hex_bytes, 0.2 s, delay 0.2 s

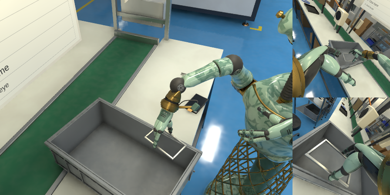R 61 716 552, 5 100 -4, -68 1 -73, 53, tips 12 -5 104, 13 83 105, 5 38 53. L 312 552 491, -56 36 75, 68 -33 66, 81, tips 13 10 103, 18 -89 104, 3 -89 105. Camera 908, 0 68 73, 100 0 0

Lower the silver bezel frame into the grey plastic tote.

82C8F5A057FE7FF7808818008008008008008008008008008007FB7FF800800800000800800800800800800800800800
